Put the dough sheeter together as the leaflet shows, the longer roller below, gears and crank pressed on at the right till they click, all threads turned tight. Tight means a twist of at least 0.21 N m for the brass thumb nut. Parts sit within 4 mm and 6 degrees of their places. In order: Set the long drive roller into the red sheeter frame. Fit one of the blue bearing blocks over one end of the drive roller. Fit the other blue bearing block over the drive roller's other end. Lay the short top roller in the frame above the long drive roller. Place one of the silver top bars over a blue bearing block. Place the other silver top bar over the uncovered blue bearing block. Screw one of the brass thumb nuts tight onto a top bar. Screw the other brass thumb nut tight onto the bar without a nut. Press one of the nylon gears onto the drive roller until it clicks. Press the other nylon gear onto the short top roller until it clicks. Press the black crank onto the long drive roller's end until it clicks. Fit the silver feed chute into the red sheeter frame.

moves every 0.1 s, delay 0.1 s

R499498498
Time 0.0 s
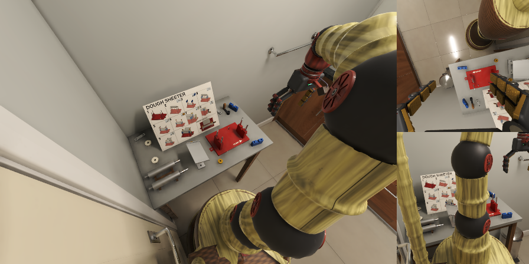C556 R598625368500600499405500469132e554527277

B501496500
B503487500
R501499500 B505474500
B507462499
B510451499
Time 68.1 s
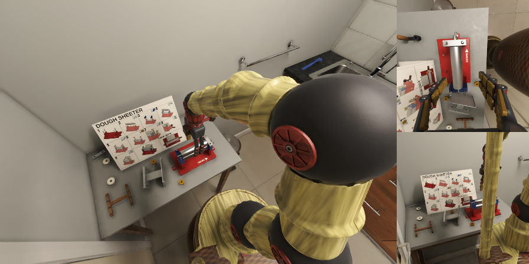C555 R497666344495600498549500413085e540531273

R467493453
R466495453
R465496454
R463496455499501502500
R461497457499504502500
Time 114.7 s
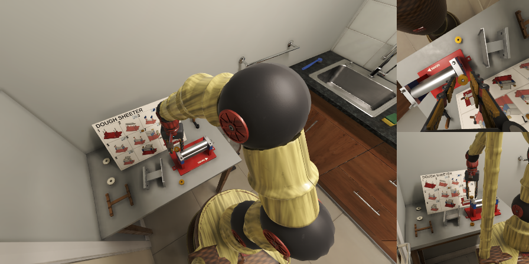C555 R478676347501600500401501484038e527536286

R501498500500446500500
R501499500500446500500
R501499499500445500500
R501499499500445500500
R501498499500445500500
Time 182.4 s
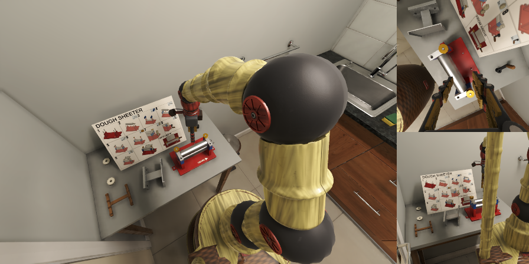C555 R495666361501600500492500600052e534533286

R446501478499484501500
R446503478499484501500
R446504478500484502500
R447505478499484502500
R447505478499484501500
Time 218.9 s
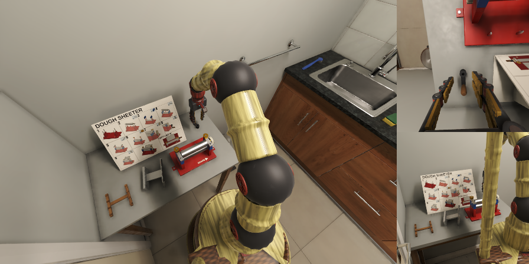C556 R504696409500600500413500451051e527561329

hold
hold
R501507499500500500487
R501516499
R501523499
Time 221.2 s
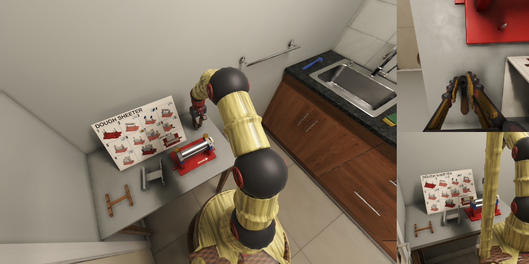C556 R504711409500600500413500451022e526569335

hold
R501493499499501501500
R501483499498504503500
R503474497494510508500
R505470495490517514500
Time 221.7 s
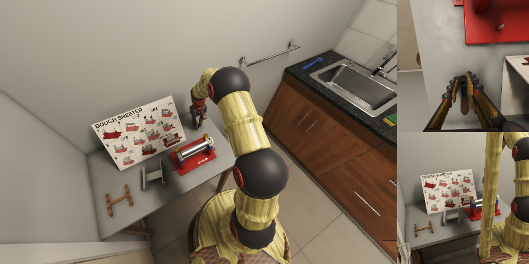C556 R504709409498600499412498452022e527568334

R510471492486521518500
R515474488483523519500
R519479484480523518500
R521483481479523517500
R523488479477522516500
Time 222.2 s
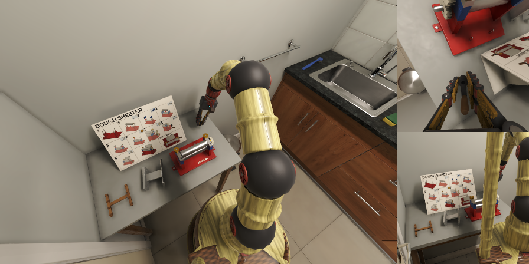C556 R509696404468593481406466490022e539565335

R524492478475520516500
R525496478474519515500
R525499478473518514500
R524500477471516512500
R524501476470514512500
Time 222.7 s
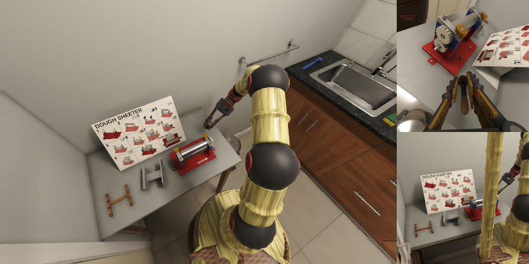C556 R522692393434565462425451545022e559576344

R523503476469513511500
R523505475468511511500
R522505475467509510500
R520506475467507510500
R515506475469505509500
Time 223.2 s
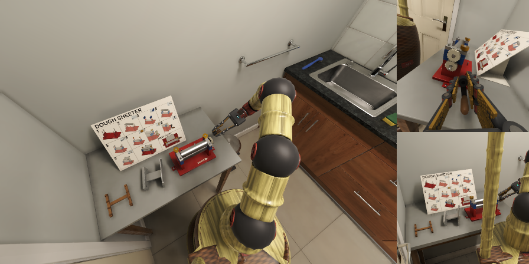C556 R532694382418531452444472578022e571591351

R508506475472503508500
R501504479479501505500
R495502486489500503500
R494499493
R496499496
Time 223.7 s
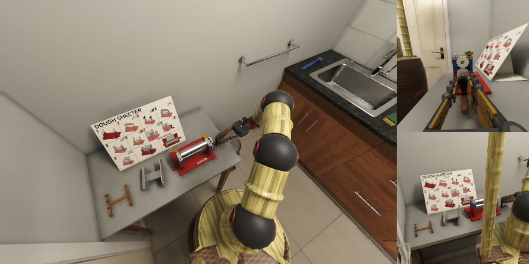C556 R536697372413500450450500587022e578606355

hold
hold
hold
hold
hold
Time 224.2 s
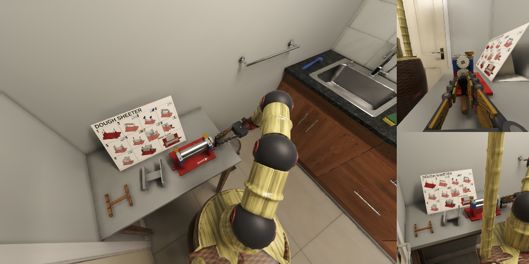C556 R535697372414500450450500586022e578606355

hold
hold
R498498499
R497498498
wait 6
R498498499499500500500
R497498498498501499500
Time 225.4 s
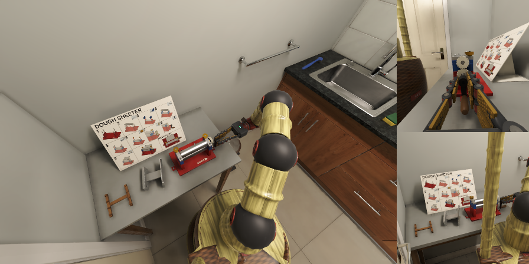C556 R534697372414500450450500586022e577606355

R495498496498501499500
R495497495
R494497495
R494498497
R494499497
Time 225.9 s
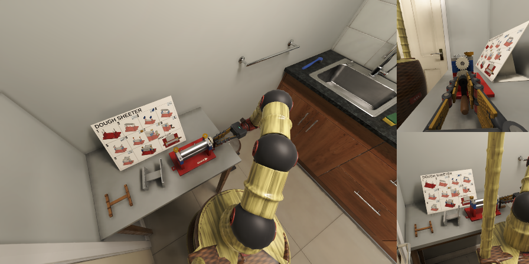C556 R533696371413500451451503587022e577605355

R494498496
R494498495
R494499495
R494499496
R494499496
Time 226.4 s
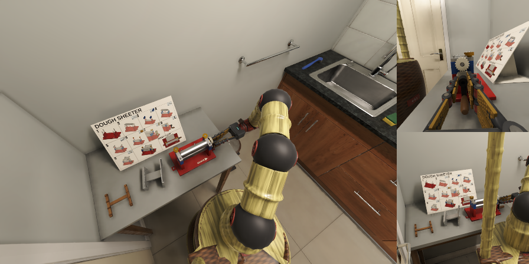C556 R530696369413500450450503587022e575604355

R494499496
R494499496
R493499496
R493499495
R493499495
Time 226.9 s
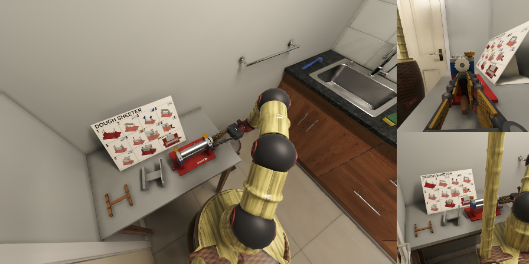C556 R527696368413500450450503587022e573603355

R492499495
R499499499
hold
hold
R499499498
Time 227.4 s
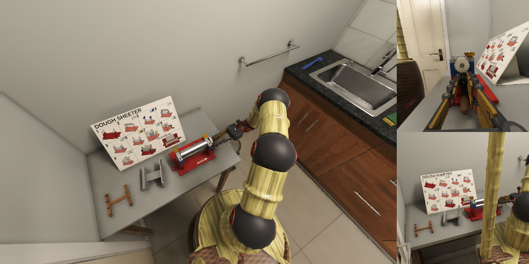C556 R527696368413500450450503587022e573603355

hold
hold
R502499500
R505499501
R505499502
hold
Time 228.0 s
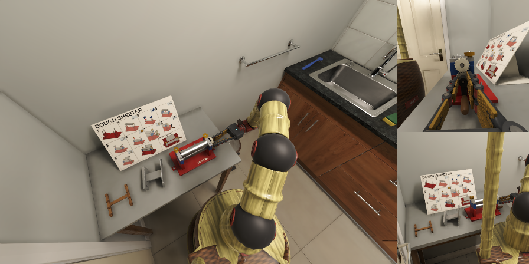C556 R528696368413500450450503587022e574603355

hold
R500499499500500500500
hold
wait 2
R499498498
hold
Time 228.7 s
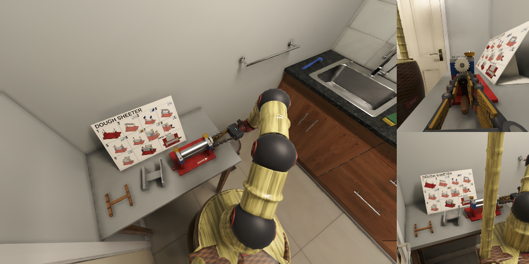C556 R528696368413499450450503587021e574604355

hold
hold
R500498499500500500537
R501499500
R502499500
hold
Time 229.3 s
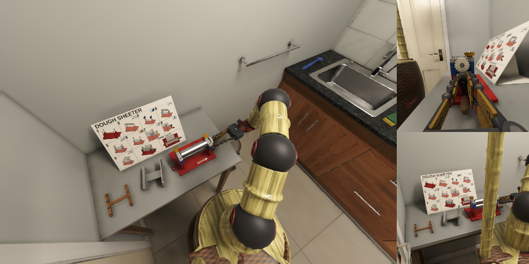C556 R528696368413499450451503587023e574603355

R501499500500500499500
hold
hold
hold
hold
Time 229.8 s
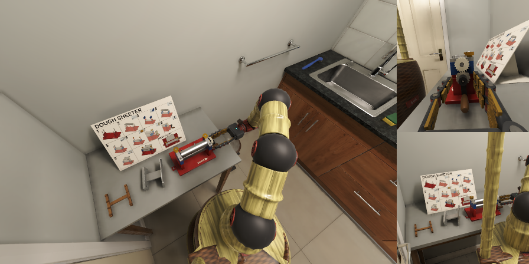C556 R528696368413500450451504587059e574603355

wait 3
R499498498
hold
R500499499
R508499504
R517498509
R524498512
R525497512503500500500
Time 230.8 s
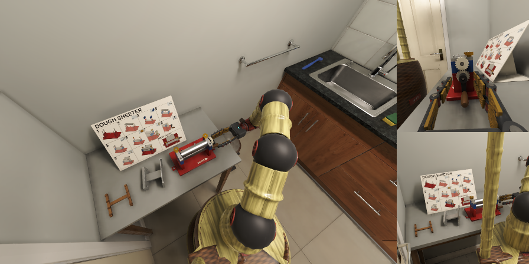C556 R533696371413500450451504587059e576605355

R526490510510500501500
R523481505518499501500
R513471494527498501500
R499467482533496501500
R484465473535494502500
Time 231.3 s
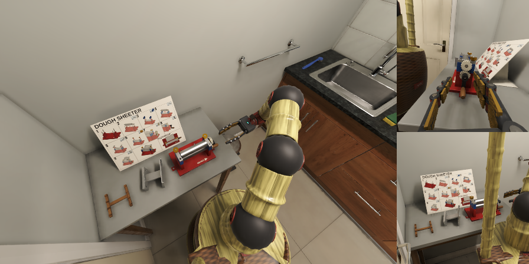C556 R543689373414513451450477583059e580597350

R474468468535493501500
R468472467534491501500
R465475467534489501500
R462478467533487501500
R460480468533486500500
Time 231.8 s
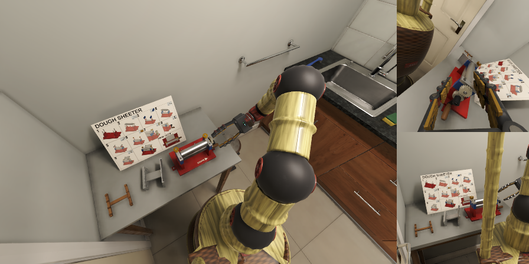C556 R529675358420539455441434547059e568565331

R458482469532484500500
R457484470531483500500
R455488471531482499500
R453490472530481499500
R452492473529479498500
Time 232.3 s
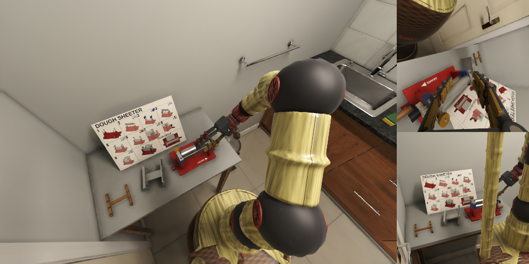C556 R508668343432563463436424487059e551545304

R452495475528478497500
R451498477526477497500
R451500479525476497500
R451503480524475496500
R451506482523474496500
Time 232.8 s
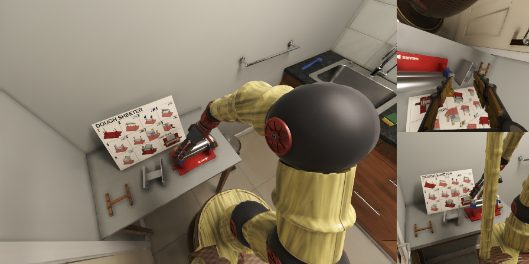C555 R484667332450582474450448431059e542538280

R451510483522473495500
R451514485520472494500
R452518486519471493500
R455523488518471492500
R462529492516471492500
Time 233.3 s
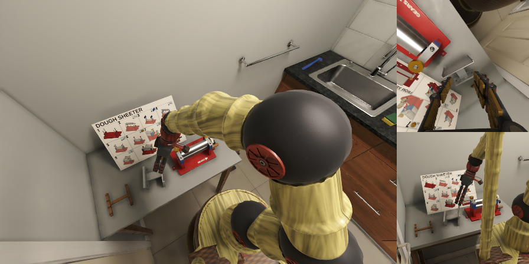C555 R459675325471595486489483402059e534538277

R470533495513473492500
R480530497509481495500
R488522498506489497500
R497511498
hold
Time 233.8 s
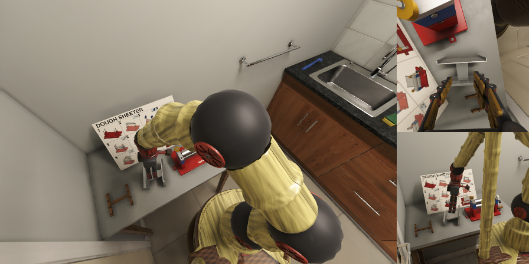C555 R448689323486599496523499403059e518544283

R501499498500500501500
R501498499
hold
hold
R501499499
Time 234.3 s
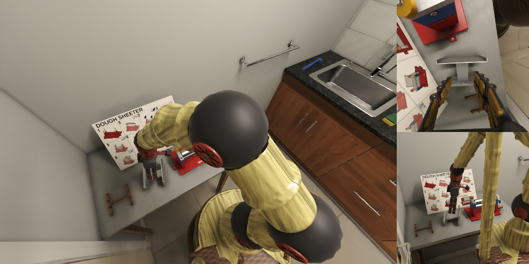C555 R448689323485599496523500403059e517544283

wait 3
R502498500
R503498500
R503498500
hold
hold
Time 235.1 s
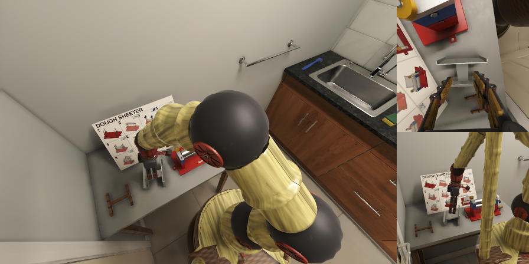C555 R448689323485599496523500403059e517544283

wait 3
R499506499500500500496
R497514499501499499500
R496520498
R495520499
R497520499500500500500
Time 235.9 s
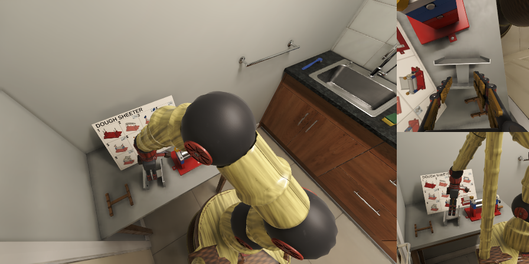C555 R447695323486599497524500403058e513547286

R498519499
R500518498
R499516499
R499510499
R500505499
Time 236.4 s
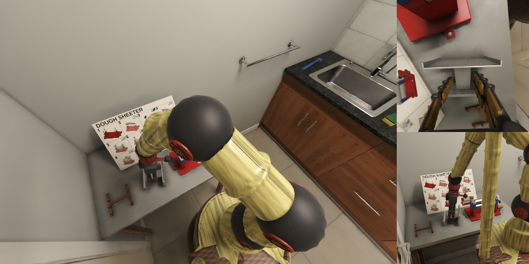C555 R445705323487599497524500403055e506552289

hold
hold
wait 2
R501498499500500500460
R501498499500500500460
R501498499500500500460
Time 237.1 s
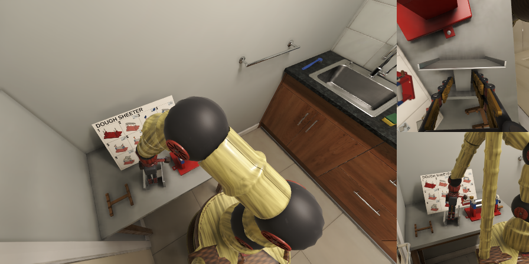C555 R445707323487599497524500403055e506553290

hold
R501499500500500500460
R501499500500500500460
R502499500500500500490
R502499500500500500490
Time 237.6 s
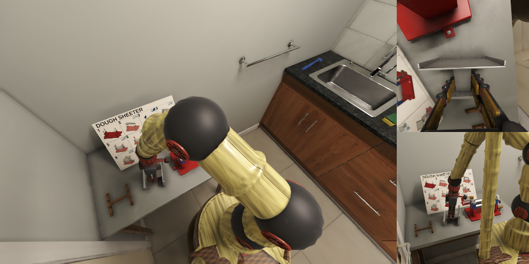C555 R445707323487599497524500403040e505553290

R501497499500500500490
R501491499501499500500
R501484499503498500500
R502481500508494499500
R502482499512490498500
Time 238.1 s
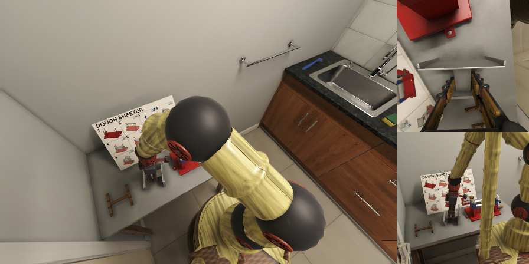C556 R445704322487599498526501403039e507551288

R501485499514487498500
R500485499515487497500
R501487497515487496500
R501487497515487496500
R502487496515487495500
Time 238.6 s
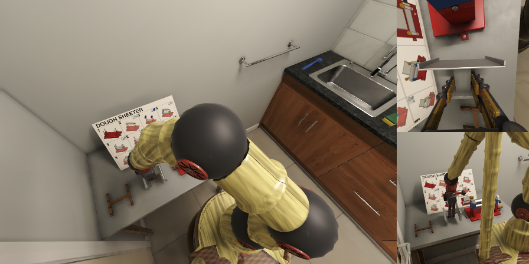C555 R445698322490598519546522414039e511547280

R502487495515487494500
R501487494515487493500
R501489493515488493500
R501490492514488493500
R502492491514488492500
